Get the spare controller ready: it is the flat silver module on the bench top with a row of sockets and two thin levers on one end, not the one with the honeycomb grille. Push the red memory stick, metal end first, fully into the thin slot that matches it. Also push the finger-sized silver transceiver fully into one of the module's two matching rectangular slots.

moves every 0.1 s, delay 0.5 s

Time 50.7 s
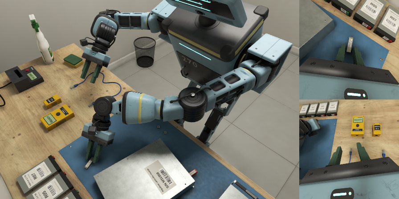C546 R432661427462569439415500553046e444645535 L444693352471576442410500544023e537645378

L508478503
L516468504
R501500498 L526463506501501500500
R506501490500499500500 L535467507502503499500e528480463
R512502479500498500500 L543476507503505498500
R517503465500497500500 L547486507503506498500
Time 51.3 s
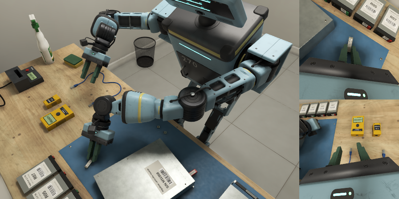C546 R432661427462569439415500553046e444645535 L445691352472576442410500544012e537644377

R522504455500497500500e492507452 L550492507503507497500
R525504452499496500500e495505449 L550494507503507497500
R526504452499496500500e499506449 L551495507503506498500
R526504452499496500500e503506449 L551497508502506498500
R525504452499496500500e506504450 L551501507502506497500
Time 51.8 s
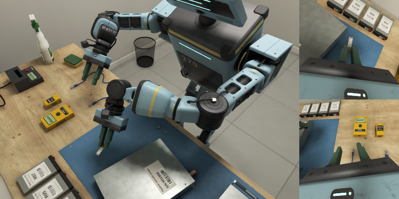C546 R435661423463569438414500552046e443645530 L460674355469577445413500549012e550635359

R525505452499496500500 L551505507503506497500
R526505452499496500500 L551507507503507497500
R526503451499495500500 L551509508503507498500
R526504451499495500500 L551511508503507498500
R526504452499496500500 L550514507503507497500e548504492
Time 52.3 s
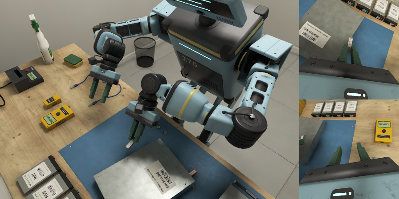C546 R448663397467569435411500545046e441649503 L488670359465580452420500559012e572634344

R525505452499496500500 L546518506503507497500e548504495
R525505452499496500500 L533523503502507498500
R525508453499496500500 L518526501502505498500
R522518456499495500500 L507522499502503498500
R518527461499495499500 L501516499501502499500
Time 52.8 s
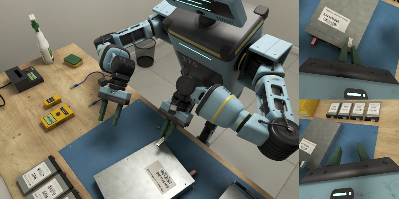C546 R462666370473568432407500538046e448651476 L516674363462583460428500569012e595637336

R511531474499496499500 L499508499
R505531485499497500500
R500524493499498500500
R500516498
R499510500500499500500
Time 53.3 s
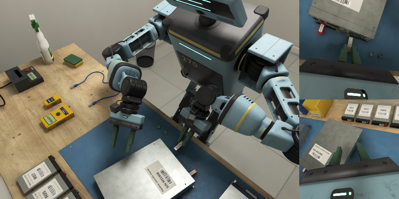C546 R476671345478568430405500530046e462651455 L531685364462586467435500576012e613641335

R499510500
hold
hold
hold
hold
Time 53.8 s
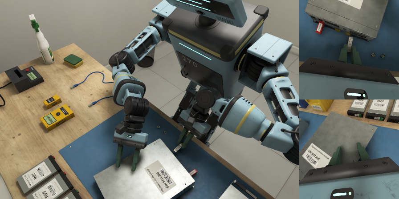C546 R479682336482566427403501525046e469656450 L530687364461586468436500577012e613642335

hold
L499500499
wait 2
R498511501 L499500499
R498512501
R498514502
R499515502
hold
R498516501
hold
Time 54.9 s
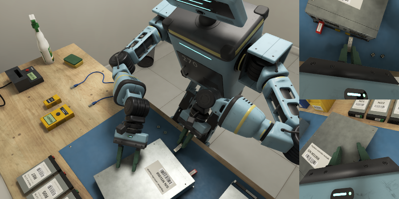C546 R480682336482565426403500524046e469657450 L530687364461586468436500577012e613642335

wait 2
L498501497500501500500
L496503495
L496504494
L496503495
L496502495501501500500
L495502496
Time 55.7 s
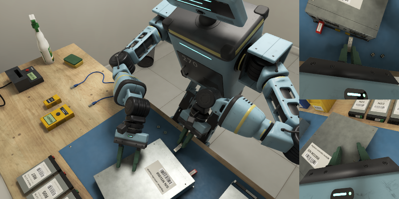C546 R480682336481564426403499524046e468657451 L530687364461586468436500577012e613642335

L495501496
L495500497
L496500497
L497501497
hold
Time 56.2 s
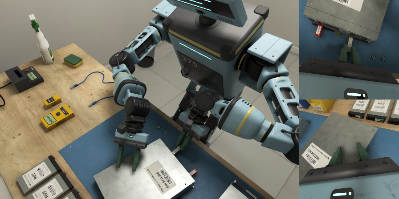C546 R480682336481564426403499524046e468657451 L529688362461586468437500578012e613643335

L498500499
L498499500
L498499500
L498499499
L498499499
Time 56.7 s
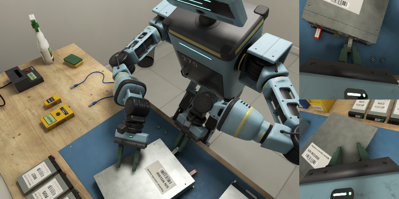C546 R480682336481564426403499524046e468657451 L527688361461586469437500578012e613643335

L497498500
hold
L497498500
hold
L497500499499501503500
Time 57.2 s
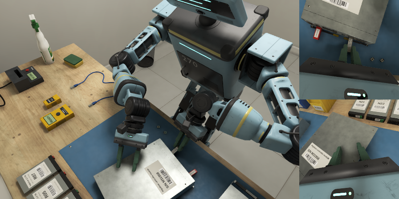C546 R480682336481564426403499524046e468657451 L527688362461587469437500578012e612643335

L498501498497503505500
L498503497495505507500
L499504497495505507500
L500504497495505507500
L500504497496505506500
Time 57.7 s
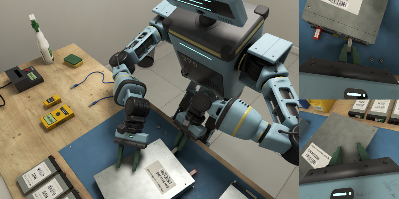C546 R480682336481564426403499524046e468657451 L526688362462587469437500578012e611643335

L500504497497504504500
L499503497499502502500
L497503496e500497500
L495502495
R498517501 L494502495
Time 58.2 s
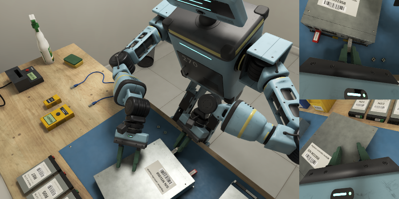C546 R480682336481564426403499524046e468657451 L526689361450579465443500582012e617645336

R498517501 L495502496
L495502496
L494501495
L494501495
L493501495
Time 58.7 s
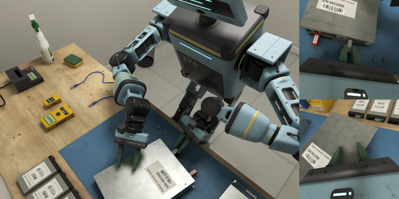C546 R480682336481565426403499524046e469657451 L525689360445576465446499584012e620645336

L493501495
hold
hold
hold
hold
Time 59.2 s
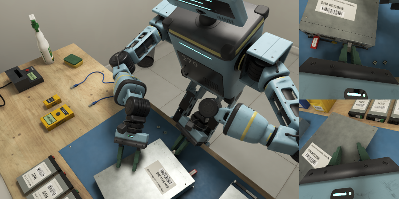C546 R480682336481564426403499524046e469657451 L523689359445576465446499584012e619645336

L499501499500500500510
L499501499500500500507
hold
hold
L502501500
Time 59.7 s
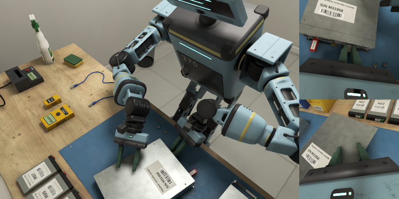C546 R480682336481564426403499524046e468657451 L522690358445576465446499584012e617645336

L507501503
L510502506
L511504507
L509505505
L504504501
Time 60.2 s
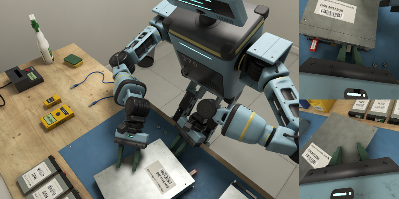C546 R480682336481564426403499524046e468657451 L522689358445576465446499584019e617645336

L500503499
hold
hold
L499501499500500499481
hold
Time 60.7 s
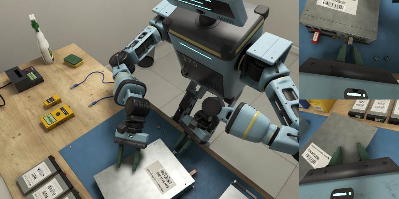C546 R480682336481564426403499524046e468657451 L527691361445576465446499584019e621646336

hold
hold
L498501498
L496501497
L494501496
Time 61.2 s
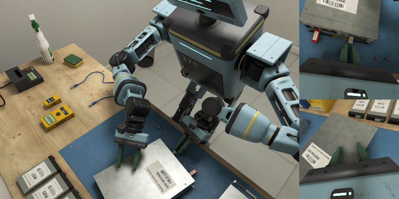C546 R480682336481564426403499524046e468657451 L527691361446576465446500584004e621646336

L493501495
L493501495
L493501495
L493501495
L494501495e497497499
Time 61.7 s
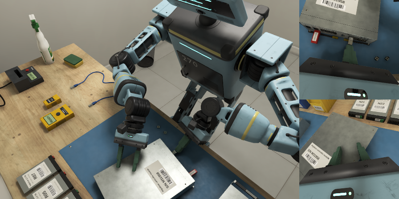C546 R480682336481564426403499524046e468657451 L527691361446576465446500584000e620646336

L495501495e498497499
L495501495e498499499
L493501494e498500499
L492502493e497500500
L490502492
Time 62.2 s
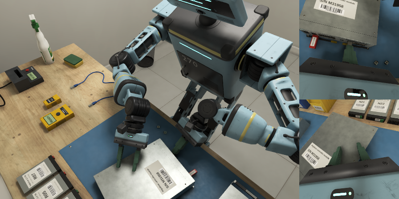C546 R480682336481564426403499524046e469657451 L523691359446576465446500584000e618647336

L490502492
L489502492
R496518500
hold
hold
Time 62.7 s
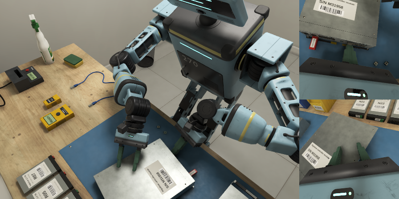C546 R480682336481564426403499524046e468657451 L523691358446577466446500584000e617645336

L495502495
R496517500 L501502499
R496510500 L507498504
R497500501503501497508 L511491507500500501523
R499484504 L510478506501500499500
R500468507501500498512 L507468504502500497539
R502463515 L505463503502500496500e498476498
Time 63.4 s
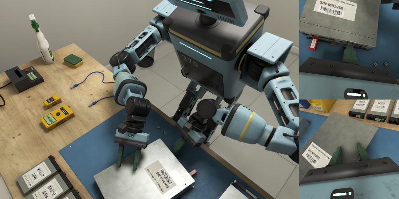C546 R480682336481564426403499524046e469657451 L523690358446577465446500584000e617645336

R504468521501500499508 L503464502503500496534e495476499
R504474520 L501469501502500497500e496480499
R503481516500500500500 L501476501502500498500e497486500
R503486511 L501483501501500498500
R502492507 L501490501
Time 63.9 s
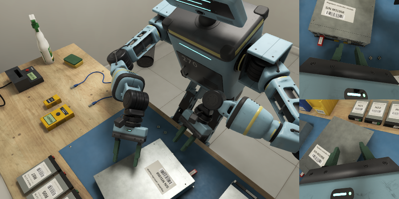C546 R479674338482567428403501525062e467653451 L527680361448578466446500584043e620642336

R500496504 L500495500
hold
hold
hold
hold
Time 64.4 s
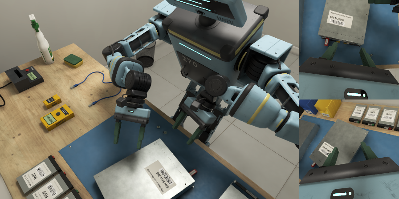C546 R482662347482567428403501525070e461648455 L528667361451582469446500584070e618632335

hold
L500501500
hold
hold
L500501500
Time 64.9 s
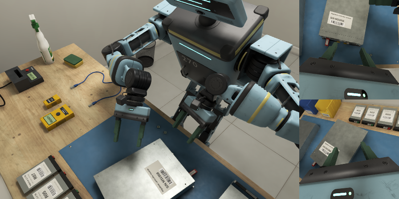C546 R482661348482567428403501525070e461648456 L528665361452582469446500584070e618631335

hold
hold
hold
hold
hold
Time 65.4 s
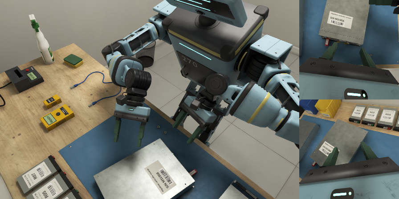C546 R482661348482567428403501525070e461648456 L528665361452582469446500584070e618631335

done
